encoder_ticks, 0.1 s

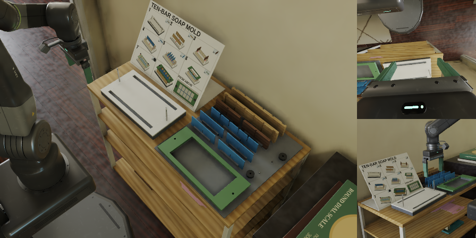R joints -43 13 110 0 57 43, 341 171 980, 0 0 -100, 0 100 0, 110. Torso joints 433. Base. Camera 6 -730 1824, 41 47 -78, 75 -66 0
1563,2196,3302,2048,2694,2533,110,433,0,0,2048

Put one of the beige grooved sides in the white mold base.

1562,2198,3301,2048,2694,2534,110,433,0,0,2048
